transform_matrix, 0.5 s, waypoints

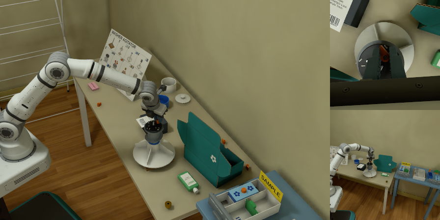R 580 -415 238, 35 8 -94, 22 -98 0, 13. Base. Camera -398 -1410 1409, 56 54 -62, 70 -71 1
matrix: 0.912 0.221 0.345 0.580 0.208 -0.975 0.077 -0.415 0.354 0.001 -0.935 0.238; gripper: 0.013
base: 0.000 0.000 0.000

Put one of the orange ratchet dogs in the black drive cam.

matrix: 0.912 0.221 0.346 0.580 0.207 -0.975 0.077 -0.414 0.354 0.002 -0.935 0.230; gripper: 0.007
